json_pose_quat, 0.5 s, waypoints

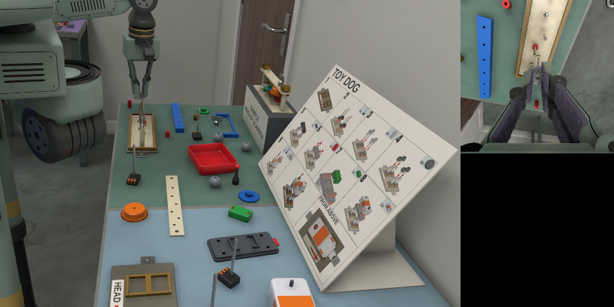R 449 323 107, 0 8 -100, -100 1 0, 11. Base. Camera 171 -737 497, 42 78 -46, 90 -43 10
{"arm": {"position": [0.449, 0.323, 0.107], "rotation": [0.031, -0.704, 0.709, 0.028], "gripper": 0.011}, "base": [0.000, 0.000, 0.000]}

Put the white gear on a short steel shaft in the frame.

{"arm": {"position": [0.449, 0.323, 0.097], "rotation": [0.025, -0.704, 0.710, 0.021], "gripper": 0.000}}
